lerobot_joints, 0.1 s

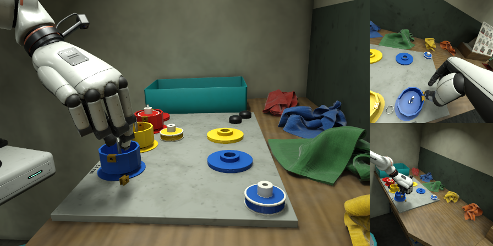R joints 4 -11 127 0 30 1, 564 15 907, 5 19 -98, 97 -24 0, 5, tips 21 48 176, 23 86 178, 8 62 105, -14 57 93, -30 56 84. Torso joints 355. Base. Camera 898 -397 1095, -40 87 -30, 92 40 -5
{"j1.pos": 3.8, "j2.pos": -11.0, "j3.pos": 126.5, "j4.pos": -0.4, "j5.pos": 30.3, "j6.pos": 0.5, "grip.pos": 3, "thumb_x.pos": 21.4, "thumb_y.pos": 47.7, "thumb_z.pos": 176.2, "index_x.pos": 23.1, "index_y.pos": 85.9, "index_z.pos": 178.2, "middle_x.pos": 8.2, "middle_y.pos": 61.6, "middle_z.pos": 105.1, "ring_x.pos": -13.8, "ring_y.pos": 56.7, "ring_z.pos": 93.3, "little_x.pos": -30.2, "little_y.pos": 55.7, "little_z.pos": 84.3, "t1.pos": 355.5, "forward.pos": 0.0, "left.pos": 0.0, "turn_left.pos": 0.0}

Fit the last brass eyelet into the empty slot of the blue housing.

{"j1.pos": 8.1, "j2.pos": -9.5, "j3.pos": 126.2, "j4.pos": 16.9, "j5.pos": 31.8, "j6.pos": -20.7, "grip.pos": 4, "thumb_x.pos": 21.5, "thumb_y.pos": 47.9, "thumb_z.pos": 176.2, "index_x.pos": 23.0, "index_y.pos": 85.8, "index_z.pos": 178.1, "middle_x.pos": 8.0, "middle_y.pos": 61.8, "middle_z.pos": 105.1, "ring_x.pos": -13.8, "ring_y.pos": 56.5, "ring_z.pos": 92.8, "little_x.pos": -29.9, "little_y.pos": 55.6, "little_z.pos": 84.3, "t1.pos": 355.5, "forward.pos": 0.1, "left.pos": 0.0, "turn_left.pos": 0.0}
